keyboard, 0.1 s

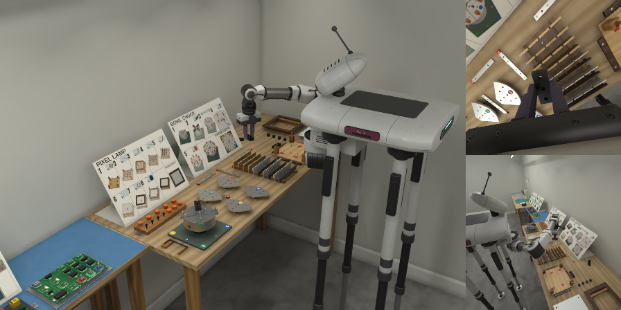R 57 1013 2240, -1 100 1, 89 0 46, 24. Base. Camera 2063, -1 45 89, 100 2 0

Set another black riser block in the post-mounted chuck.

> a10 s27 e1 x23
